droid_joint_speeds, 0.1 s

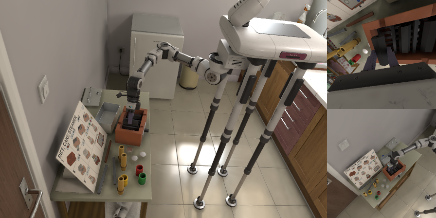R joints 39 95 -97 107 96 -66 76, 722 179 146, 5 28 -96, -16 -95 -28, 30. Torso joints 665. Base. Camera 712 1255 1113, -12 -77 -62, -99 6 12

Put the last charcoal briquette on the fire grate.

[-0.01, -0.09, -0.09, -0.02, -0.11, 0.06, -0.01, 0.75, 0.000, 0.000, 0.000, 0.00]
